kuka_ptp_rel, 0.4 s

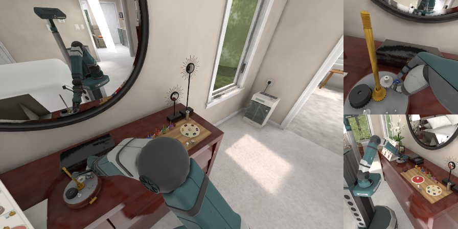R joints -61 33 103 -4 48, 345 591 63, -23 50 -84, 91 42 0, 8, tips 16 30 125, 16 63 125, 6 44 73. Torso joints 489. Base. Camera 27 174 675, 80 0 -60, 0 -100 0

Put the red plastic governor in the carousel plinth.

PTP_REL {A1 1.58, A2 -6.16, A3 0.26, A4 6.28, A5 -0.54}
GRIP(13.4)
